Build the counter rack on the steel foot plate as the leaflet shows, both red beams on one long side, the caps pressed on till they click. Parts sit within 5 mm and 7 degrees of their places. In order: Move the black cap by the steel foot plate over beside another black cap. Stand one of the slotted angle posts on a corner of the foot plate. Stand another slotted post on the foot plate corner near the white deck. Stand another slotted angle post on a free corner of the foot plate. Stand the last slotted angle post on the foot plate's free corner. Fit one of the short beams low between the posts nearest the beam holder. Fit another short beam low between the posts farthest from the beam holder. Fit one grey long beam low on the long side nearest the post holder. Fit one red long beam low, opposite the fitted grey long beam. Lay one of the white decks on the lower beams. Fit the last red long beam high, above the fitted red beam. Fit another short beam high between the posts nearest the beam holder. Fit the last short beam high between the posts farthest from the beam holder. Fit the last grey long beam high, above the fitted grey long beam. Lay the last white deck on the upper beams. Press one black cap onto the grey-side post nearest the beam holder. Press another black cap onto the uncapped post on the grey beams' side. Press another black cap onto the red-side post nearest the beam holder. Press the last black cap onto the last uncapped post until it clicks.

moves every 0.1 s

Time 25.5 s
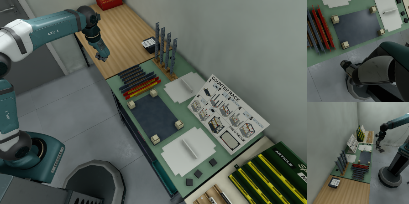C557 R427657419448580530570560462000t549555613i520536612m505542613e386586337

R502500500 B501500506
B509500507
B520500515
B532500524
B543501534
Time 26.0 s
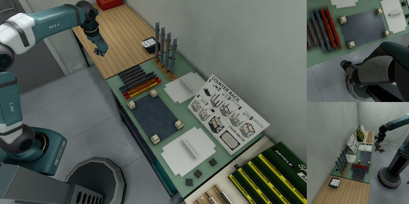C557 R423656431446580527572560465000t549555613i520536612m505542613e385586344

R499501503 B552502541
B559502544
B564503546
R499500501 B567503549
B568503550
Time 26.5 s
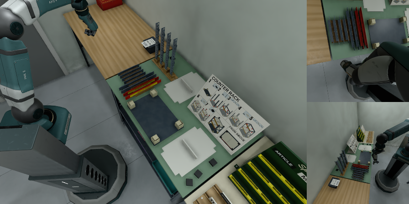C557 R400656472443580518576560477000t549555613i520536612m505542613e378586378

B567503548
R500500499 B564503547
B559503543
B552503537
B544502530
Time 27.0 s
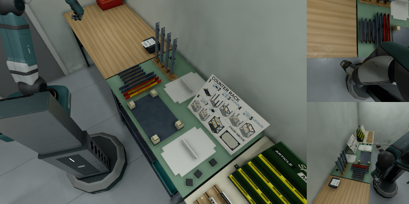C557 R372657506440580509579560489000t549555613i520536612m505542613e365586412

B533501521
B522501514
R502499498500500500500 B510501507
B503501498
B502501488
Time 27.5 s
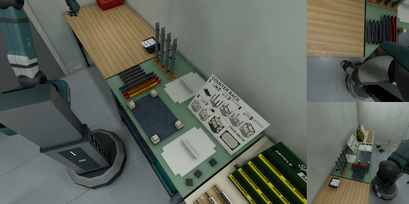C557 R367656514440580507579560492000t549555613i520536612m505542613e360586422

B504501477
R501501501 B506501467
B508501458
B510500449
B512500441
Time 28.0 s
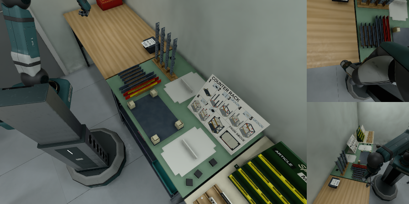C557 R386656515442580515577560480000t549555613i520536612m505542613e366586425

R501500501 B514500434
B515500429
R501500500 B516500422
B516500418
B517499414
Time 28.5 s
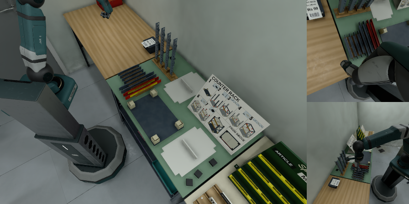C557 R422656511448580530570560461000t549555613i520536612m505542613e378586429

B517499412
B518499412
B517499413
B517499415
B516499419
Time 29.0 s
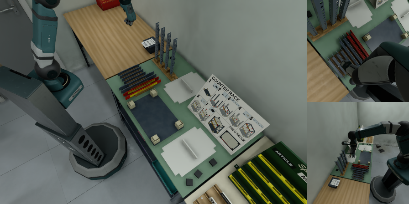C557 R460657494459580544555560442000t549555613i520536612m505542613e394586429

B516499424
B515499429
B513500436
B511500445
B509500454
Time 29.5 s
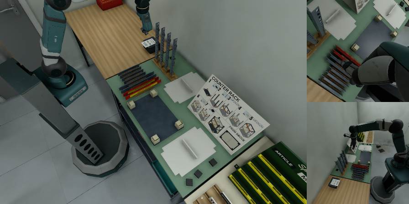C557 R485657474470580552540560431000t549555613i520536612m505542613e406586425

B508500463
R499500501 B506500473
B504500483
R499500501
hold
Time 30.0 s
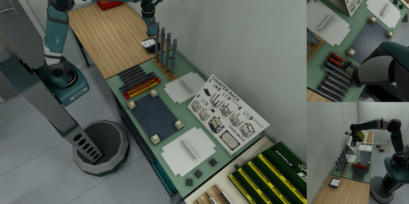C557 R491657467474580554535560428000t549555613i520536612m505542613e410586423

hold
hold
hold
hold
hold
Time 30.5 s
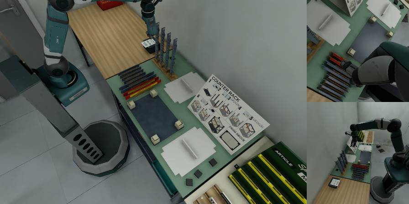C557 R491657467474580554535560428000t549555613i520536612m505542613e410586424

B503500500
B510500500
B515500499
B511500498
hold
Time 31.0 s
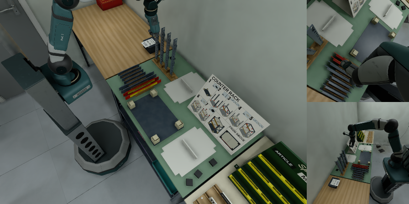C557 R495657472474580554535560428000t549555613i520536612m505542613e413586427

hold
hold
hold
hold
hold
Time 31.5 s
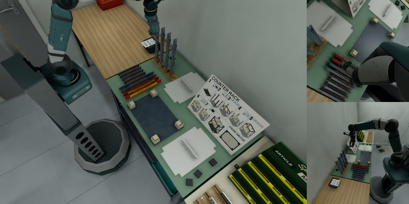C557 R494657471474580554535560428000t549555613i520536612m505542613e413586427

hold
hold
hold
hold
R505503502
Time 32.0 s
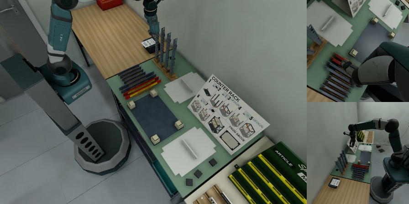C557 R494657471474580554535560428000t549555613i520536612m505542613e413586427

R513507505
R525514510
R536520514
R546526517500501500500
R551529519
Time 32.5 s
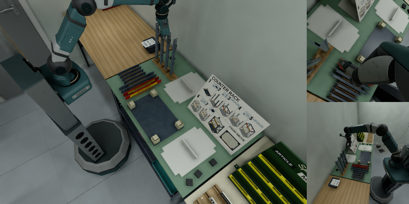C557 R511666477473580554535560428000t549555613i520536612m505542613e427596433

R549528519
R542524516
R529517511
R518511507
R508504504
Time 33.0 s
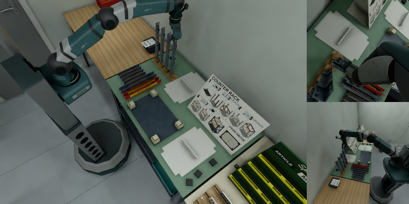C557 R527676484474580554534560428000t549555613i520536612m505542613e445619440

hold
hold
hold
hold
R501504499
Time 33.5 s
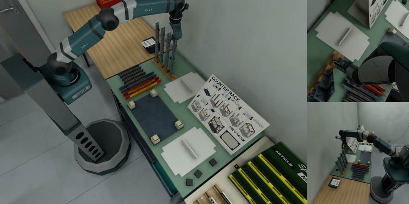C557 R528676484474580554535560428000t549555613i520536612m505542613e446620441

R501508499
R501514499
R500518500
R500520500
R500519500
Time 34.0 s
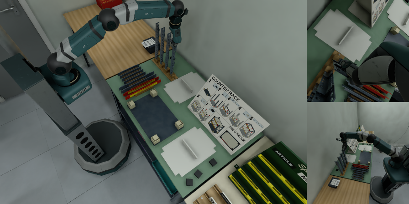C557 R528684484474580554535560428000t549555613i520536612m505542613e446620441

R500515500
R500511500
R500506500
hold
hold
hold
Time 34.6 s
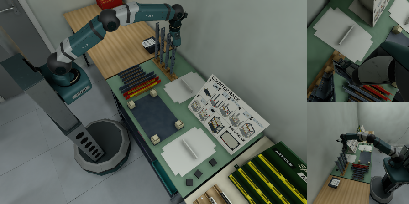C557 R528688484474580554535560428000t549555613i520536612m505542613e446621441

Rt481506501
hold
Rt481507499i500504502
R500500500t481509495i500506503
Rt476510494i501506503
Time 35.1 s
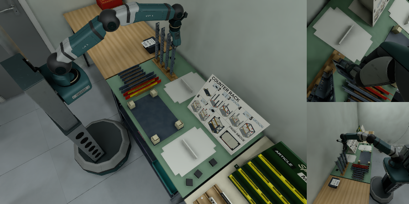C557 R528688484473580554534560428000t538558614i520539613m505543613e446621441

Rt474510495i502506503
Ri502506504
Rt480507498i502506504
Ri502506505
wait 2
R502498501
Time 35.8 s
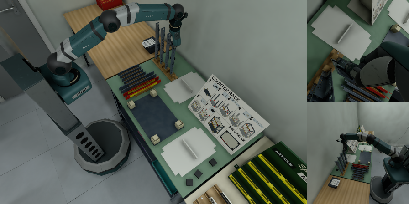C557 R527688484472580554533560427000t539557614i520539614m505541612e447622441

R502494501
R503487501
R503480501
R502474501
R501471500
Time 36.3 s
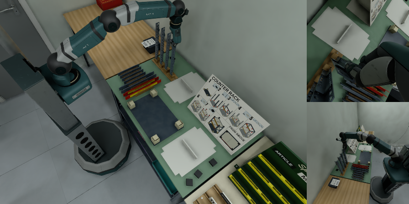C557 R527682484472580553533560427000t539557614i520540615m505541612e447622441

R498469497501500497500
R494468491
R482471480500500500500i501501501
R471476470
R463483462500501502500
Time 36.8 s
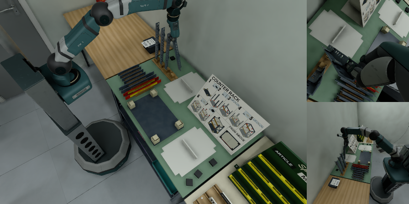C557 R521668477472580554533560427000t538558614i521544617m505541612e439608436

R456489455499501503500i500499499
R452495451499500504500
R451498450500500504500
R450500450500500504500
R451501450500500504500
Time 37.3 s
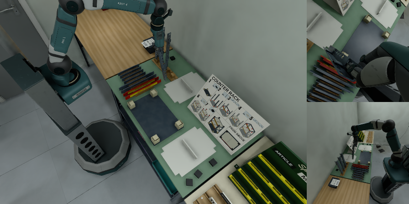C557 R497666451468579553528561426000t538558614i521544617m505541612e417588422

R450502450500500504500
R451501450501500504500
R451501450501500504500
R451501451502500504500
R452501453502500504500
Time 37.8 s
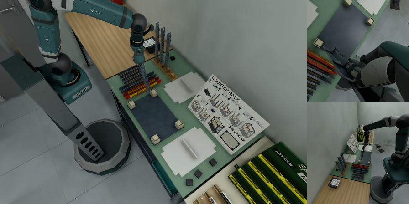C557 R471667424463575555523564427000t538558614i521544617m505541612e396579412

R454501455503500503500
R459502460503500503500
R466502467503500502500
R477505477502499502500
R486507486502499501500
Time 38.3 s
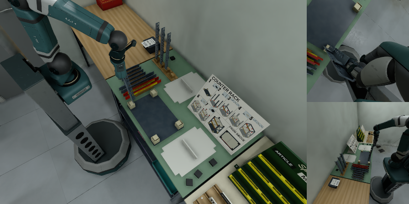C557 R451669403460571558520569430000t538558614i521544617m505541612e383577411

R494507494
R498506497
hold
hold
hold
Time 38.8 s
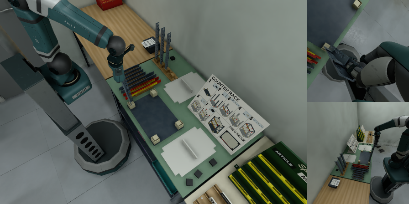C557 R450672402459570559520570431000t538558614i521544617m505541612e383577410

R500499499
hold
R499499498
hold
hold
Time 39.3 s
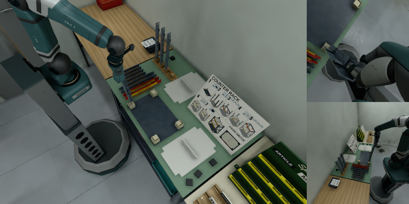C557 R450671402460570559520570431000t538558614i521544617m505541612e383577411

hold
R499500499
R498501501
R496502503
R493503505500501500500
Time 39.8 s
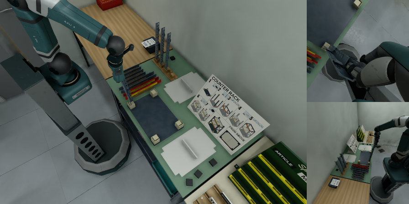C557 R449672403459570559520569431000t538558614i521544617m505541612e383577411

R492503506
R492503506500501499500
R495502504500501499500
R497501502
R499500500
